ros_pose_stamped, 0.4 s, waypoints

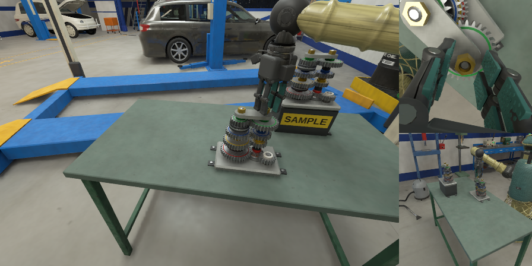R 587 -323 234, 0 1 -100, 19 -98 -1, 36. Base. Head -11 35. Camera 136 -18 483, 80 -16 -58, -20 -98 0
pose: {position: {x: 0.5870, y: -0.3229, z: 0.2340}, orientation: {x: -0.995, y: -0.096, z: 0.000, w: 0.003}}
gripper: {position: 0.0361}
base: {forward: 0.0000, left: 0.0000, turn_left: 0.000}
head: {pan: -0.198, tilt: 0.615}

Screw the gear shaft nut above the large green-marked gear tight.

pose: {position: {x: 0.5865, y: -0.3230, z: 0.2343}, orientation: {x: -0.995, y: -0.095, z: 0.000, w: 0.003}}
gripper: {position: 0.0111}
base: {forward: 0.0000, left: 0.0001, turn_left: 0.000}
